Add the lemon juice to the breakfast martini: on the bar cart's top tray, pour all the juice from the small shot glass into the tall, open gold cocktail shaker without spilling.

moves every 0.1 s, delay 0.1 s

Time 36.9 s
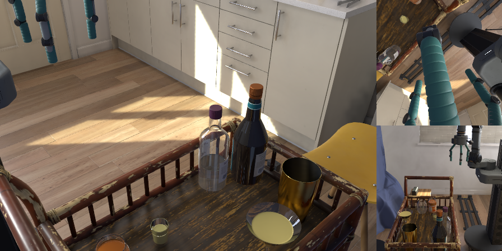C534 R438565416499600500423499437128e380495416

hold
B500502499
B500506496
B500513492
B499519488
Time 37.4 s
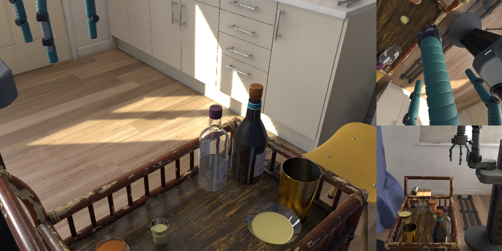C534 R439565417500600500422500438128e381495417

B499526484
B499532481
B498538477
B497543474
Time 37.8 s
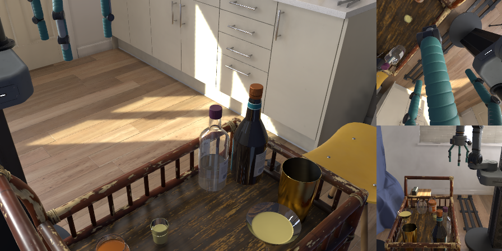C534 R447565420500600500418500442128e390495423

B496548471
B495553468
B493557465
B490560463
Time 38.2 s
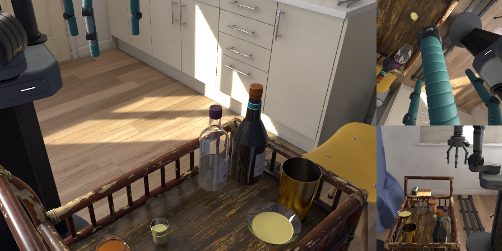C534 R459565424500600500414500449128e400495431

B488564461
B486567460
B483568459
B481569458
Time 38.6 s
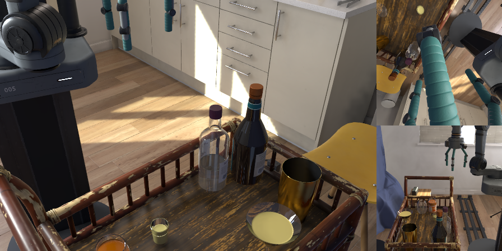C534 R478565433499600500408500461128e421495449

B479569457
B476568457
B474567458
B473565459
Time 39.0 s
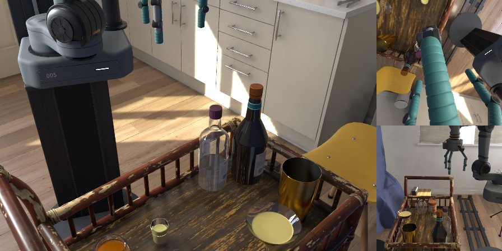C534 R492565441499600500404500472128e435495461

B471562459
B470558461
B471555463
B471551465
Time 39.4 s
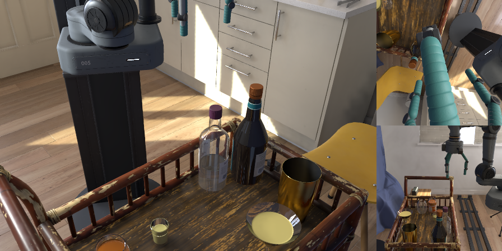C534 R507565451500600500401500485128e457495480

B471545467
B473541470
B476536473
B478531476
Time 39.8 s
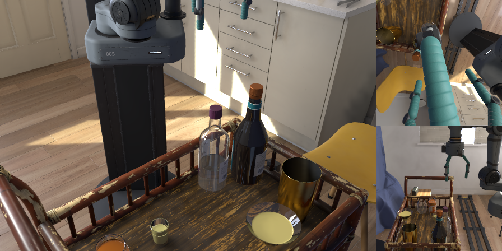C534 R516565459499600500400499495128e469495493

B480526480
B483521484
B487516487
B491511491
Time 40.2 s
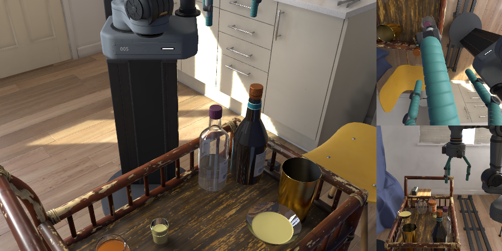C534 R521565464499600500400499500128e475495500

B495506495
hold
hold
hold
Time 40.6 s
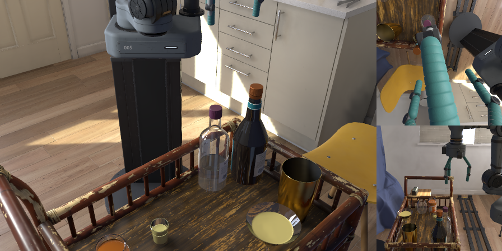C534 R522565464499600500400499501128e476495501

hold
hold
hold
hold
R497508494500500500495
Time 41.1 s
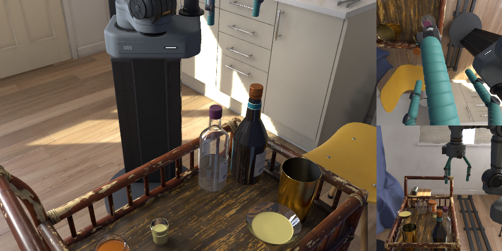C534 R522565464499600500400499501128e476495501

R493517487500500500485
R489525480
R486531475500500500478
R484536472
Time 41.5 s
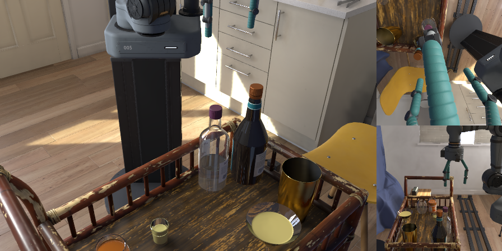C534 R518574458499600500400499500112e477495497

R484538471499500499482
R483539470
R482540469499500499480
R482540468
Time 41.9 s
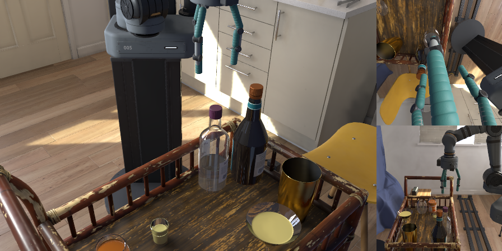C534 R511590445499600501400499500087e479497487

R483540469499501500488
R483540469
R483540469499500499493
R482539468
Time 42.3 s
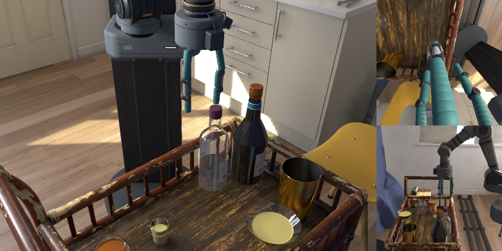C534 R505606434499600501400499501071e481500475

R482539468
R483540469
R483540469498500500500
R483540468
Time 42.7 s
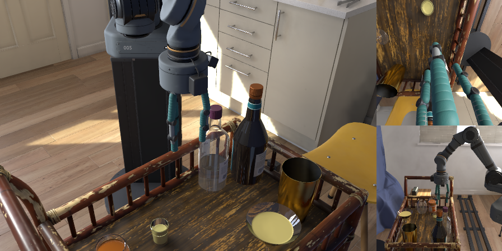C534 R497623421500600502400500501068e481509458

R483540468
R482540469
R483539470
R485535472
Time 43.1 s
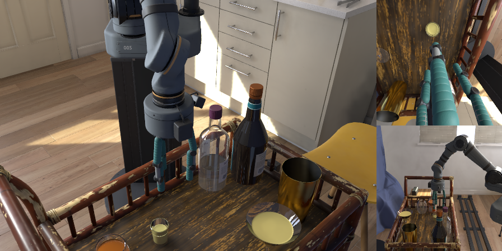C534 R489643406500600501400500501068e478527440

R487530476
R490522481
R493515487
R497508493
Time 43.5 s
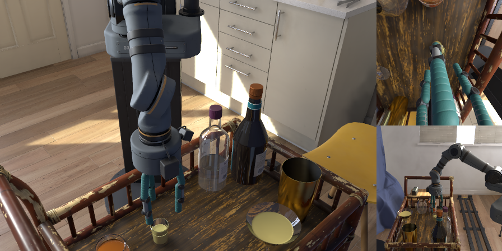C534 R484655397500600501400500501068e475538433

hold
hold
hold
R501506501
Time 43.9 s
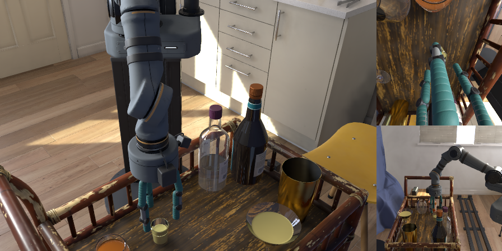C534 R483656396500600500400500501068e475538433

R502512502500500500497
R502517502
R502520502500500500495
R501521501
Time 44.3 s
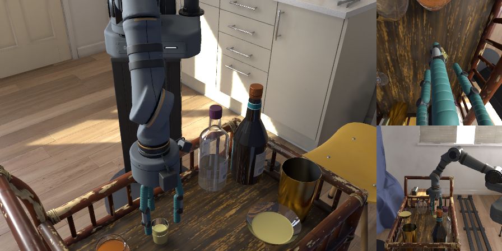C534 R484662396500600500400500501063e476543431

R500519500
R499515500
R500510500500500500469
R500505500
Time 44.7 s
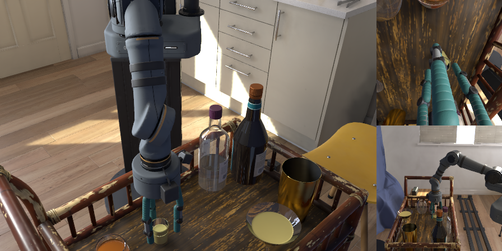C534 R484670397500600501400500501062e477548429

R500502500
hold
hold
hold
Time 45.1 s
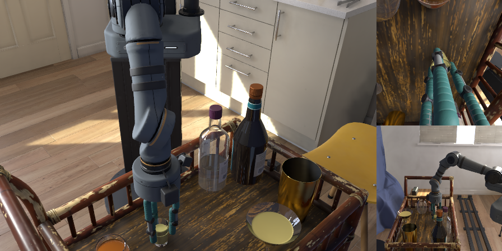C534 R484671396500600501400500501041e477549429

R500493500
R501486500
R506478501
R512473503
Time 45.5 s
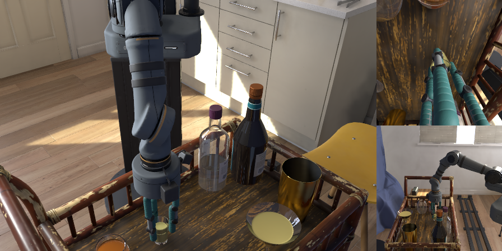C534 R484667396500600500400500501041e477544431

R520469505500499500500
R527467507
R533467508
R538468509501499500500
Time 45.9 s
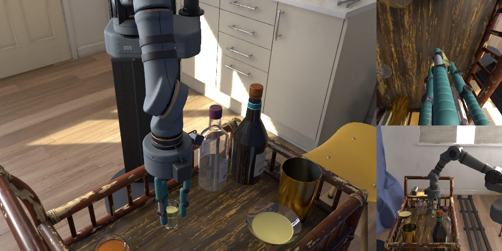C534 R494653399500600500400500500041e483533437

R540468510501498500500
R541468510500498500500
R541468509
R540469509501499500500
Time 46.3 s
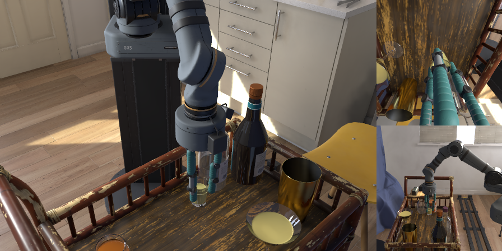C534 R511639403500600499400500498041e494526445

R540469510501498500500
R540470510500498499500
R542473510500499497500
R544479510500499495500
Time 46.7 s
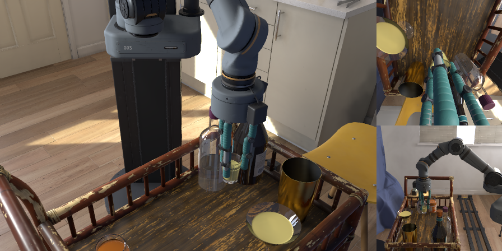C534 R529625407501600500400501495041e502522451

R547486510501499492500
R549492511501500489500
R550497511501500486500
R550500511500500484500
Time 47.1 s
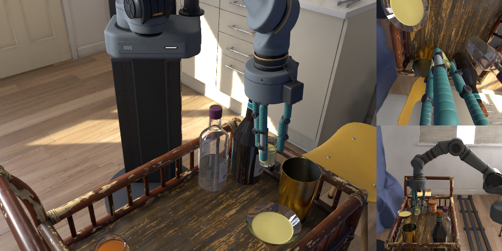C534 R549620412514599501401514495041e508523454

R546501510500500485500
R539501508501500487500
R529501506501500490500
R519501503500500493500
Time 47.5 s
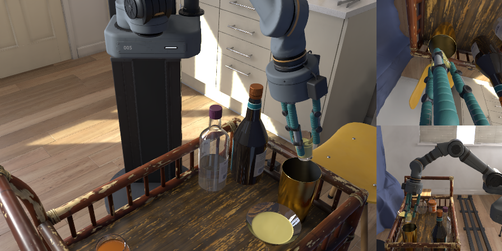C534 R568620416532595502406532495041e511525455

R510500501
R503500500500500498500
hold
hold
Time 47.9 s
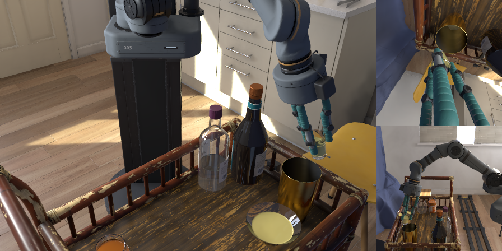C534 R572621417537593502407537495041e511525455

R499500500
hold
hold
hold
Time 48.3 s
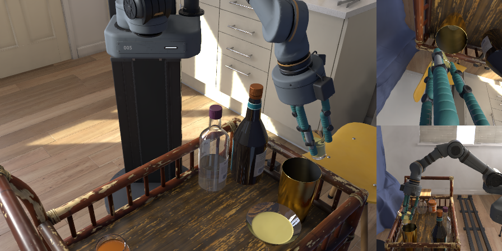C534 R572621417537593502407537495041e511525455

hold
hold
hold
hold
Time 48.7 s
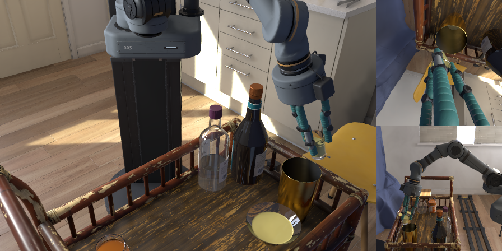C534 R572621417537593502407537495041e511525455

hold
hold
R500502501500500497500
R500505501500500493500
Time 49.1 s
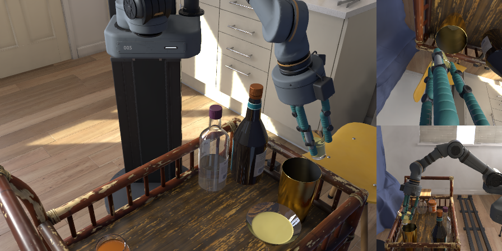C534 R572621417538593502408538495041e510525454

R500507501501500489500
R500508500501500487500
R499509500501500486500
R499510500501500486500
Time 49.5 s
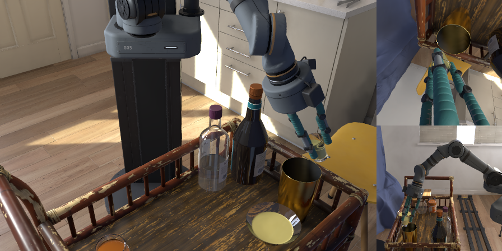C534 R573624417552585503415552495041e503527451

R499509500501500485500
R499507500501500485500
R498505500501500485500
R499504500501500485500
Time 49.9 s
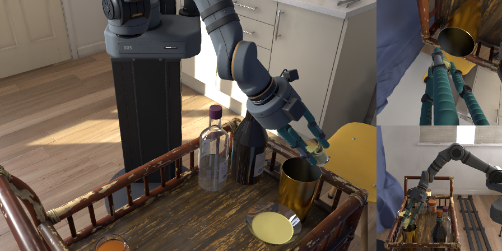C534 R572628417569572504428569496041e495534447

R500503499501500485500
R501502499501500485500
R501502500501500485500
R500502501501500485500
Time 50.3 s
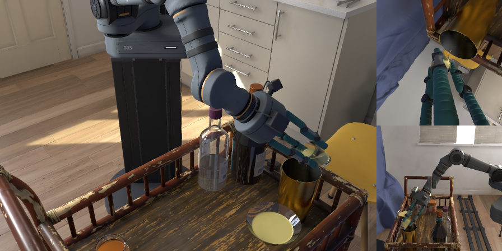C534 R573629417583555505445583497041e489544443

R500501500501500485500
R500502500501500485500
R500502500501500485500
R499501500501500485500
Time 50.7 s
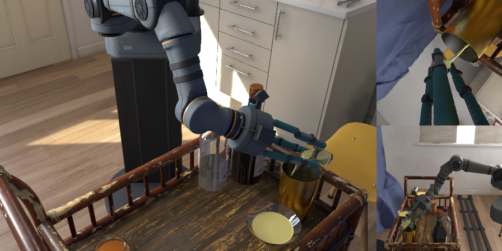C534 R573630417593536505464593498041e485557441

R499499500501500485500
R499499500500500486500
R499499500500500486500
R498498500501500485500
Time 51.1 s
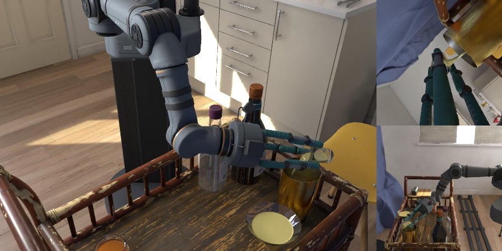C534 R573630417599515506485599499040e483571439

R497497500501500485500
R498496500501500486500
R498495500501501486500
R498494501501501485500
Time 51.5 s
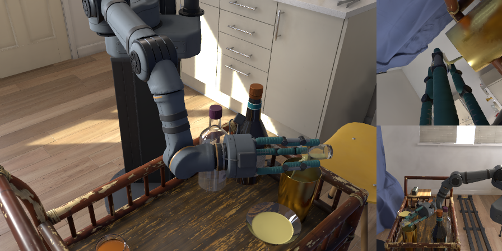C534 R572628417600493506507600500040e482586441

R497494500501500486500
R498495500501500487500
R499496500501500490500
R499497500500501493500
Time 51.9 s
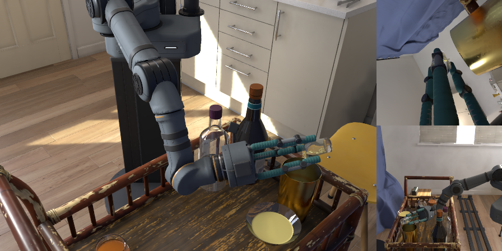C534 R571626417597475506525597502040e482597443

R499498500
hold
hold
hold
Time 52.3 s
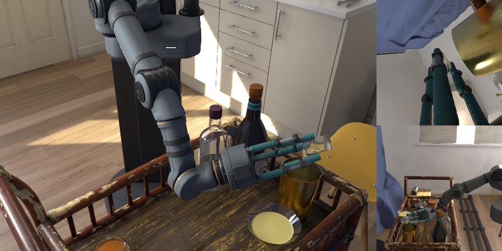C534 R570626417595469505531595501040e482602444

R501502500500500504500
R501503500500500508500
R501504500500499511500e496474494
R502505500499499514500e496466495
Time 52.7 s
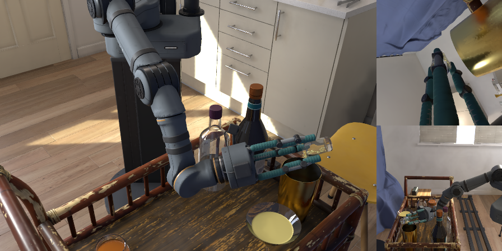C534 R571627417597477505523597502040e481594442

R503504500499500517500
R503502500499500518500
R501500500499499519500
R499497499499499519500
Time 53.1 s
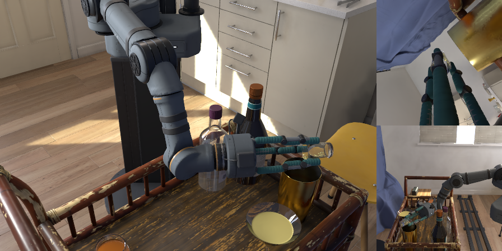C534 R572628417600501505499600500040e481575440

R495494498499500519500
R490491498499500518500
R485490496499500518500
R480490495500500518500
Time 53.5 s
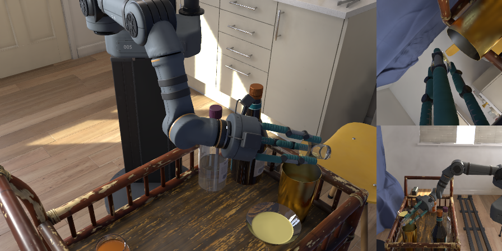C534 R569625416595529505471596499040e480553441

R475492493500500518500
R470495492500500519500
R465498492500500519500
R462500491499500518500
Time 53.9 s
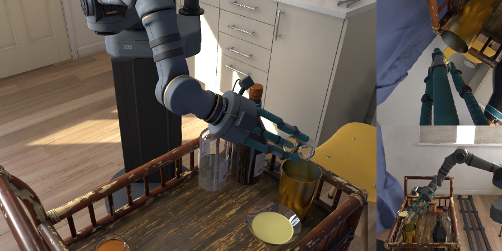C534 R559623414586552504448586499040e477539443

R461503490499501518500
R459505489500501519500
R459510490500500518500
R458515490500500518500
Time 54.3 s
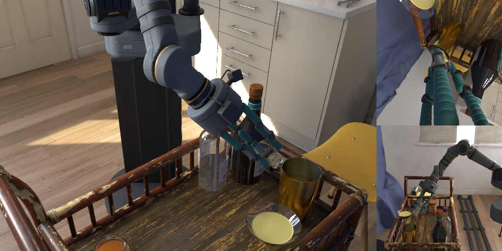C534 R539624409566575502425566499040e472526445

R457521490500501518500
R457525489500501517500
R457530490500500517500
R456533490500500517500
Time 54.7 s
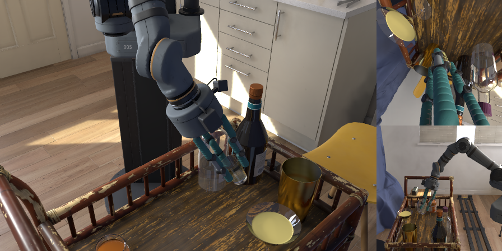C534 R520633405545589501411545500040e472527443

R456534490499500517500
R456533490499501517500
R457533490500501517500
R458534491500500516500
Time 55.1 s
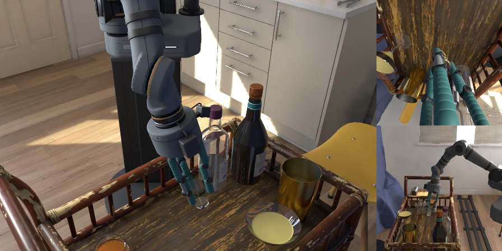C534 R501647400522597500403522500040e473533437

R463534492499500514500
R470534494499500512500
R479531496500500509500
R487528498500500506500
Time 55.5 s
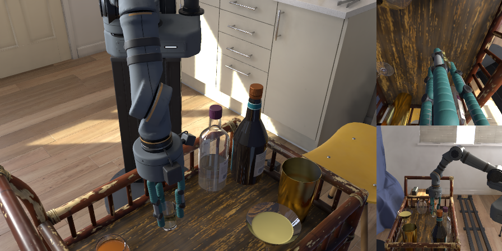C534 R486661397504600500400504500040e474543432

R494523499
R498517500
R500510501
R500506501
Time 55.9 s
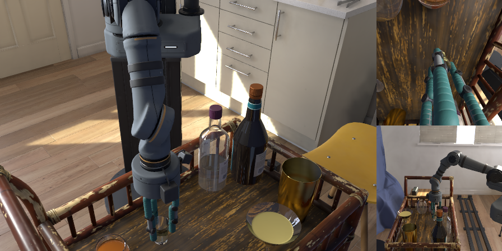C534 R484670396500600500400500500040e475549430

hold
hold
hold
hold
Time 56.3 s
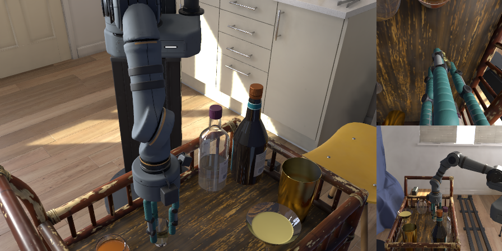C534 R484671397500600500400500500040e475549430

R500501500500500500514
hold
hold
hold
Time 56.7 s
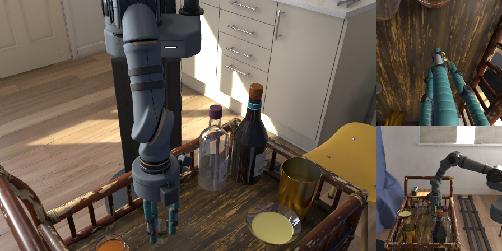C534 R484671397500600500400500500045e475549430

hold
hold
R500496500500500500515
R500490500
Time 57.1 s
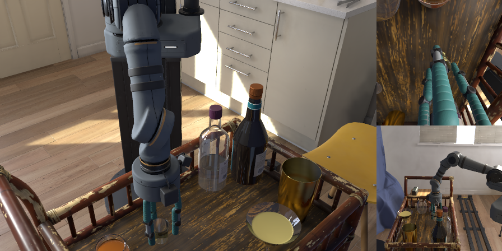C534 R484671397500600500400500500055e475549430

R500481500500500500521
R500471500
R500463500500500500516
R500456500
